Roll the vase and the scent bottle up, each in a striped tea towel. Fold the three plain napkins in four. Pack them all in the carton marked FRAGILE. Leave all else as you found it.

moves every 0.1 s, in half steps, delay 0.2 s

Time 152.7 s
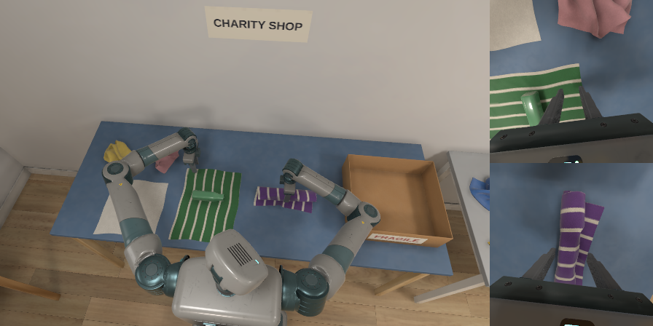C557 R549842427500600504490504401080e615787372 L433841461500600501510499600039e375757400

hold
hold
hold
R502504499
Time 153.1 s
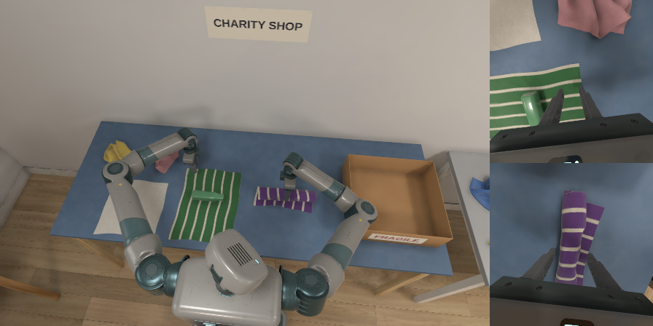C557 R549842428499600500490500400080e614787373 L433841461500600501510499600039e375757400

R502512499
R501522502
R501530502500500497500
R500532503
R500532503
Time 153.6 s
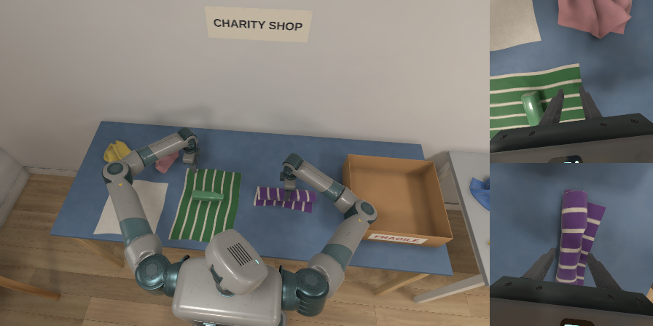C557 R549846428500600500491500400080e613788373 L433841461500600501510499600039e375757400

R501526502
R502520499
R502510499
hold
